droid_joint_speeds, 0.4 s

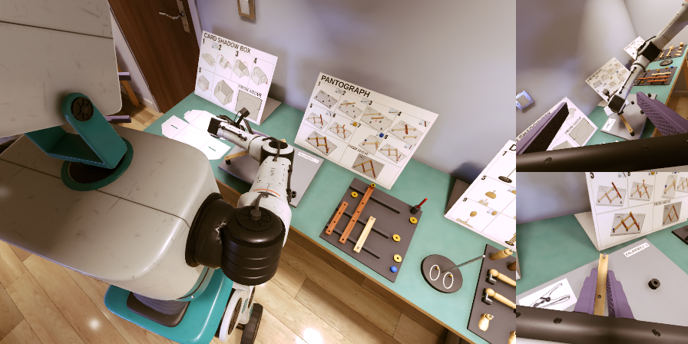R joints 61 -3 -93 56 22 -98 -61, 586 -110 63, 48 -60 -64, -78 -62 0, 17. L joints -20 43 47 131 -58 73 -62, 355 251 393, 49 -85 -19, -85 -42 -32, 128. Torso joints 394. Base. Camera -57 -305 835, 52 22 -82, 32 -95 -4

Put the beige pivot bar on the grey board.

[-0.05, -0.04, -0.02, -0.12, -0.03, 0.09, 0.01, 1.00, 0.00, 0.00, 0.00, 0.00, 0.00, 0.00, 0.00, 0.00, 0.000, 0.000, 0.000, 0.000]
